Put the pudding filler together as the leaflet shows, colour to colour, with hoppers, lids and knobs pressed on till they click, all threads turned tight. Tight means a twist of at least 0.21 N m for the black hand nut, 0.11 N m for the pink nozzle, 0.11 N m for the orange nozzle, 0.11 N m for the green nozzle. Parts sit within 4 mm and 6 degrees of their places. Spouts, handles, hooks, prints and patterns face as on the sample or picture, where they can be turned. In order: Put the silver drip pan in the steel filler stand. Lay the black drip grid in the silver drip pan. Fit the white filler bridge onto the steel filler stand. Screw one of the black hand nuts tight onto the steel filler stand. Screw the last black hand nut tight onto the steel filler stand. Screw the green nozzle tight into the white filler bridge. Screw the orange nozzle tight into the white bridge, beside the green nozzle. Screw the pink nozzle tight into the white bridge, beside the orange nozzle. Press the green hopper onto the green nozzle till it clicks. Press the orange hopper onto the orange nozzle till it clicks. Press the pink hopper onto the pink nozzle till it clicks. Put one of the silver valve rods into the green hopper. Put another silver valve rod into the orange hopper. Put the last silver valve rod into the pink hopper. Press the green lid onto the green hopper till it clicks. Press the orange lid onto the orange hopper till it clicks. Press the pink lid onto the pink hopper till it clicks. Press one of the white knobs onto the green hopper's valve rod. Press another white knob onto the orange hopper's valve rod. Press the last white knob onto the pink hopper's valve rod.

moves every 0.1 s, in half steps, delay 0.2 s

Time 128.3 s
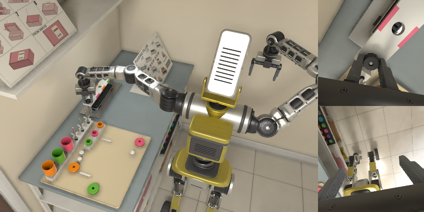C545 R635715519500600500594500466110e674673460 L395789544500600500600500503030e467727534

L499500503499612498500
L499500503499612498500
L499500503499606498500e498494496
L501500502500568500500
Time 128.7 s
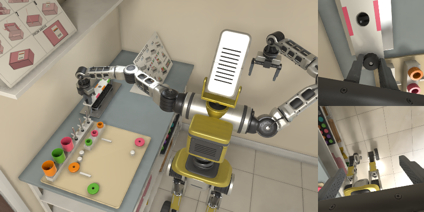C545 R635715519500600500594500466110e674673460 L395789544500600500561500421030e467726534

hold
hold
hold
L501500502500504500512
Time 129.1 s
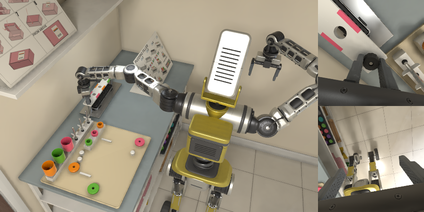C545 R635715519500600500594500466110e674673460 L395789545500600500526500403030e467725534

L501500502499498498500
L501500502499456498500
L499500498500412500500
L499500498500394500500
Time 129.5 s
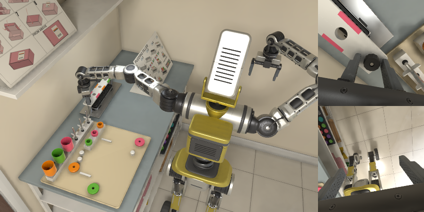C545 R635715519500600500594500466110e674673460 L395789545500600500530500405042e466725534

L500500500500390500500
L500500500498388501500e503496501
L500500500500388500500
L500500500500388500500
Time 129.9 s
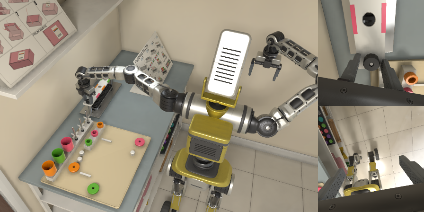C545 R635715519500600500594500466110e674673460 L395789545500600500589500454042e466726534

L499500498500388500500
L500500500500390500500
L501500502500390500500e496496500
L501500502500388500500
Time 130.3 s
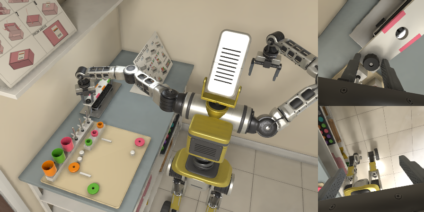C545 R635715519500600500594500466110e674673460 L395789545500600500589500545042e467727534

L500500500500388500500
L499500498500390500500
L500500500500390500500
L500500500500388500500e500496500
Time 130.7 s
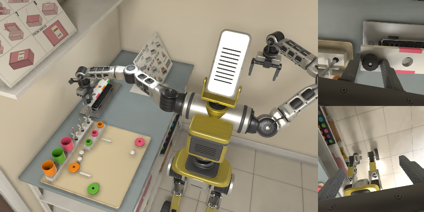C545 R635715519500600500594500466110e674673460 L395789545500600500536500593042e467726534

L500500500500388500500
L500500500500388500500
L499500498500388500500
L500500500500390500500e497496499
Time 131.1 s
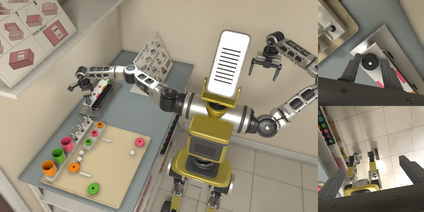C545 R635715519500600500594500466110e674673460 L395789545500600500445500584042e466727534

L500500500500396500460
L500500500500434500460
L498500501501474502469
hold
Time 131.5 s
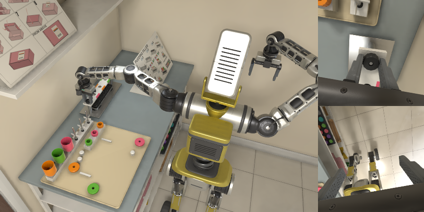C545 R635715519500600500594500466110e674673460 L396789545500600500405500532030e466726534

hold
L498500501500542500500
L498500501500584500500
L498500501500600500500
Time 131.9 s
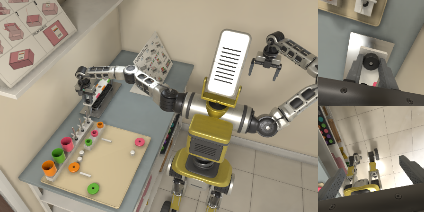C545 R635715519500600500594500466110e674673460 L396789545500600500407500538030e466726534

L498500501500602500500e500494500
L498500501500602500500
L498500501500602500500
L498500501500602500500
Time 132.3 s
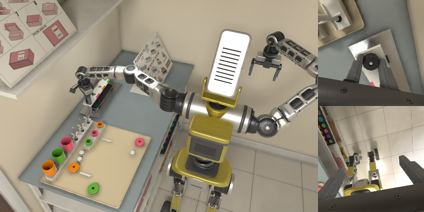C545 R635715519500600500594500466110e674673460 L396789545500600500458500591030e466726534

L498500501502602499500
L499500503502602499500e497492499
L499500503500602500500
L499500503500602500500
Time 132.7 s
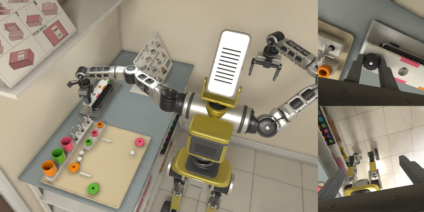C545 R635715519500600500594500466110e674673460 L396789545500600500522500598030e467727534

L499500503502602499500
L499500503502602499500
L499500503502602499500
L499500503502602499500e495496498
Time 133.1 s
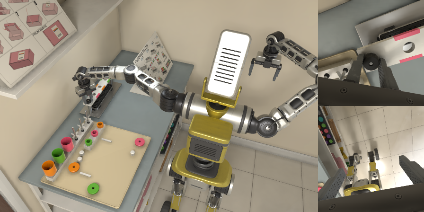C545 R635715519500600500594500466110e674673460 L396789544500600500588500548030e467726534

L499500503500600500500
L499500503499578498500
L499500503499556498500
L499500503500546500500
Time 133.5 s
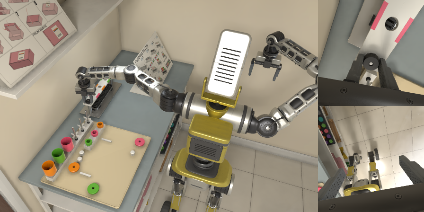C545 R635715519500600500594500466110e674673460 L395789544500600500599500487030e467726535

L499500503500542500500
L499500503499542498500
L499500503499544498500e494492496
L499500503500544500500
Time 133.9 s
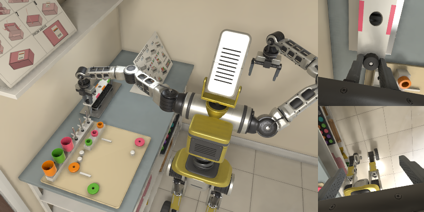C545 R635715519500600500594500466110e674673460 L395789544500600500588500452030e467727534

L499500503500542500500
L499500503500542500500
L499500503500544500500
L499500503500546500500
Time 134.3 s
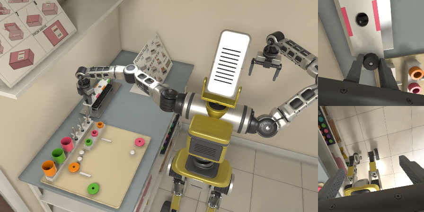C545 R635715519500600500594500466110e674673460 L395789544500600500573500431030e466726534

L499500503500544500500
L499500503500534500500
L499500503500524500500
L499500503500520500500
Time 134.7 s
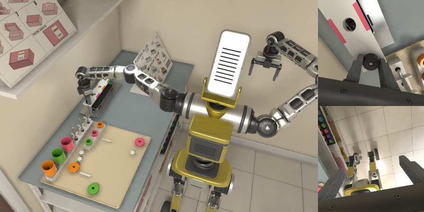C545 R635715519500600500594500466110e674673460 L395789545500600500550500413030e466726534

L499500503500518500500
L499500503500516500500
L499500503500518500500
L499500503500518500500
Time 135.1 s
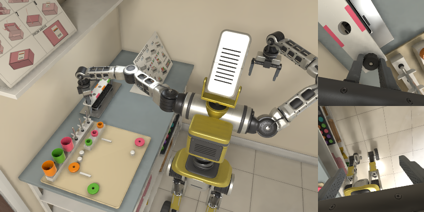C545 R635715519500600500594500466110e674673460 L395789545500600500539500408030e466726534

L500500500500494500500
hold
hold
hold
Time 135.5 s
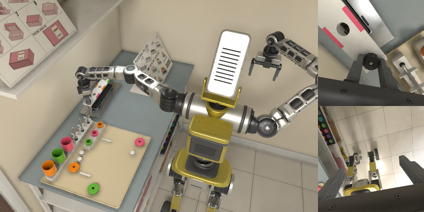C545 R635715519500600500594500466110e674673460 L395789545500600500537500407030e466726534

hold
L500500500500498500512
L500496500
L500476500
L501452497500494500512
L504438479500470500500
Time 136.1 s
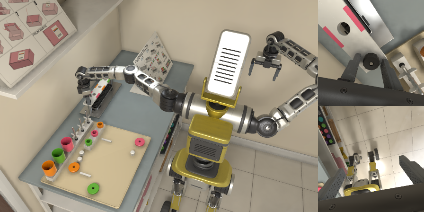C545 R635715519500600500594500466110e674673460 L395788545500600500538500407042e466725534

L508434456500442500500
L511452437500422500500
L513476430500410500500e509486507
L512490428500406500500e509490505
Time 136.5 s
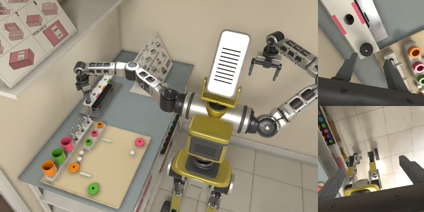C545 R635715519500600500594500466110e674673460 L396777540500600500558500418054e468721536

L513496426500406500500e498496501
L512498424499406498500
L513500426499406498500
L513500426500406500500
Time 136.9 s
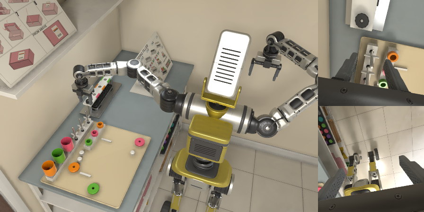C545 R635715519500600500594500466110e674673460 L399773524500600500597500474054e470719537

L513500426500406500500
L511502426499408498500
L512506428499408498500
L511514433498406501500
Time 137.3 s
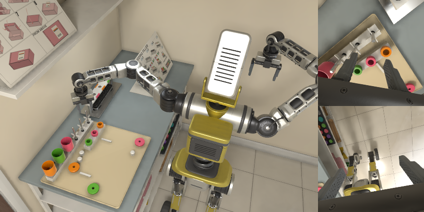C545 R635715519500600500594500466110e674673460 L402773508500600501590500544054e468720536

L510522435498406501500
L510534440499406498500
L509544442500406500500
L510552446500408500500
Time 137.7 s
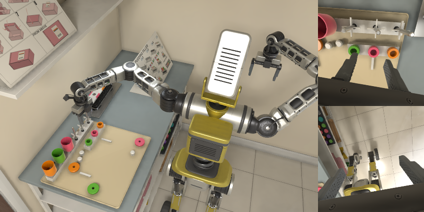C545 R635715519500600500594500466110e674673460 L404777491500600500531500595054e463721531

L508556451500416500500
L504554468500442500500
L503544486500472500500
L501526497
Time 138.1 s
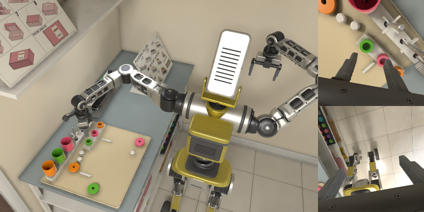C545 R635715519500600500594500466110e674673460 L406788480500600501467499594054e459722527

L500508500498498501500
L500500500
hold
L500502500
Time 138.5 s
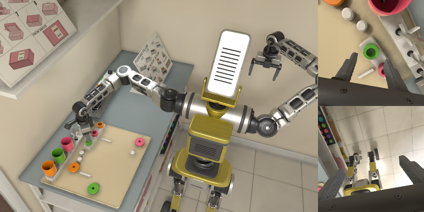C545 R635715519500600500594500466110e674673460 L406793479500600500460500592054e459722526

L498516501
L497532499
L497544499
L498548501
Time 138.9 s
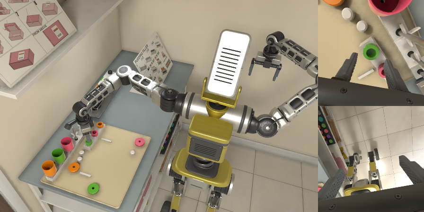C545 R635715519500600500594500466110e674673460 L406795479500600500460500592054e458722526

L498540501
L500526500
L500512500
hold
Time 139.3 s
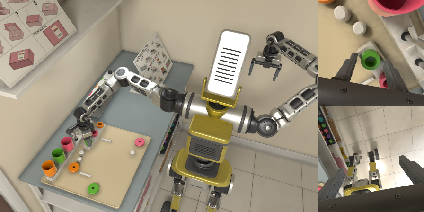C545 R635715519500600500594500466110e674673460 L406804479500600500460500592054e456723524

hold
L500500500500500500460
L500500500500500500460
L500500500500500500460
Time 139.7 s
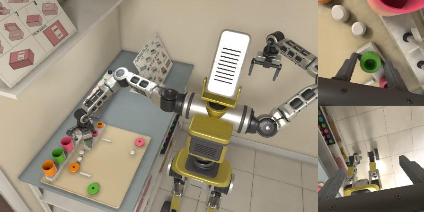C545 R635715519500600500594500466110e674673460 L406806479500600500460500592045e456723523

L500500500500500500490
L500500500500500500490
L500500500500500500490
L500496500
L500480500
L500460500
L500440500
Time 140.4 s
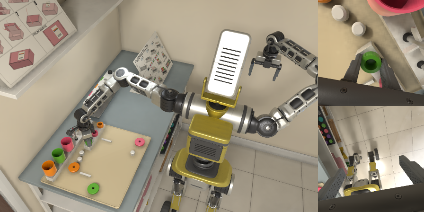C545 R635715519500600500594500466110e674673460 L406805479500600500460500592036e456723524

L500428500500498500500
L500438500
L500458500
L500480500
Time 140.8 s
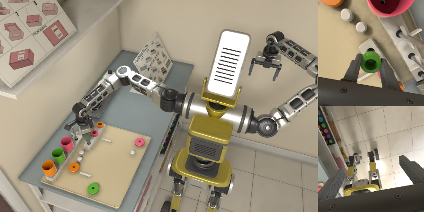C545 R635715519500600500594500466110e674673460 L406791479499600500459500591036e459722527

L500494500
hold
hold
B503500500
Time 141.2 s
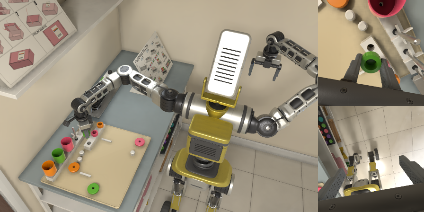C545 R635715519500600500594500466110e674673460 L406787479500600500459500591036e459722527

B513500500
B526500500
B539500500
B549500500
B557500500
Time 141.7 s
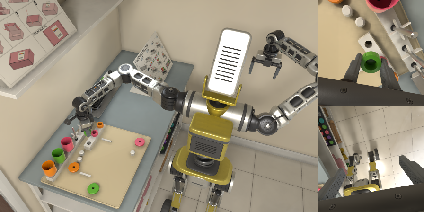C545 R637715526500600500594500466110e678673469 L408788485500600500459500591036e462722536

B561500500
B561500500
B558500500
B552500500
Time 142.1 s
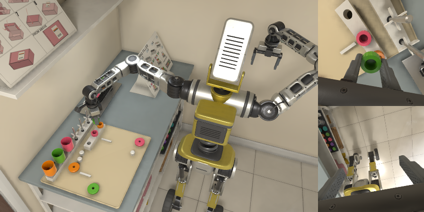C545 R646715550500600500594500466110e686673494 L417788509500600500459500591036e471722561

B543500500
B532500500
B519500500
L499500498502500499500
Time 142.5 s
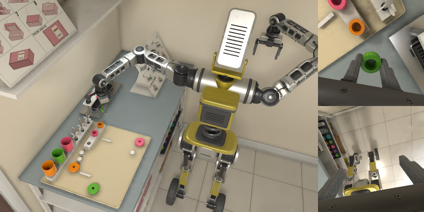C545 R653716571500600500594500466110e693673512 L424787530499600500459500591036e478722579

hold
hold
L500500500
hold
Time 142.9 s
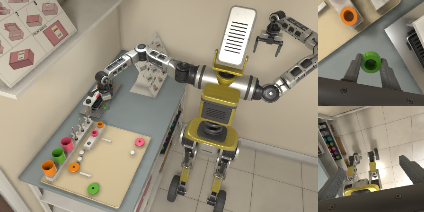C545 R654715573500600500594500466110e693673514 L425788532500600500459500591036e478722580

hold
hold
L496494517500492500500
L494486537500484500500
